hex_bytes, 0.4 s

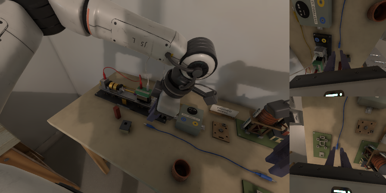R 346 337 104, 11 99 -6, 43 1 90, 20. L 26 330 269, -28 93 24, -25 17 -95, 20. Base. Camera 409, 0 66 75, 100 0 0

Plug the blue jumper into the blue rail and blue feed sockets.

7B67DC9107F271F828D8A87583790674F701AE7D8A800800800
